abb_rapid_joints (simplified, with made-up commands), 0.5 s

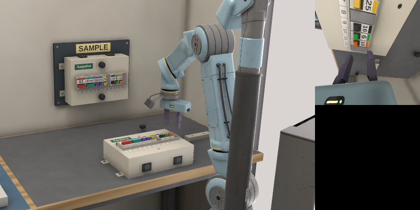R joints 2 11 -25 111 -13 69 34, 434 -166 120, 0 0 -100, 99 11 0, 35. Torso joints 393. Base. Camera -511 980 621, 63 -72 -28, -75 -66 4
MoveAbsJ [2.3,11.3,-25.0,110.6,-13.3,69.3,34.5], v10, fine, tool0;
g_MoveTo 35.2;
Set_torso [392.6];
Set_base [0.0,0.0,0.0];

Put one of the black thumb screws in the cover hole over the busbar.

MoveAbsJ [22.8,15.5,-24.4,105.3,-12.1,71.3,-20.6], v300, fine, tool0;
Set_base [0.0,0.1,0.0];
